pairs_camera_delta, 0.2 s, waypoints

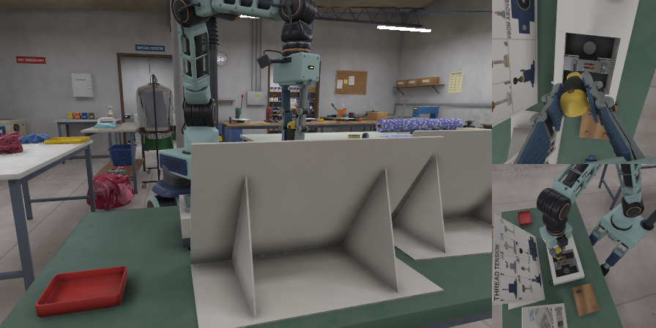R 113 -70 720, -1 98 20, -57 -17 80, 31. Base. Camera 318, 0 -98 -20

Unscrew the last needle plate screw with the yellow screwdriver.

position x=+0 y=+2 z=+1 rotation rx=+0.5 ry=-54.9 rz=-11.1 grip=-31 | base forward=+0 left=+0 turn_left=+0.0
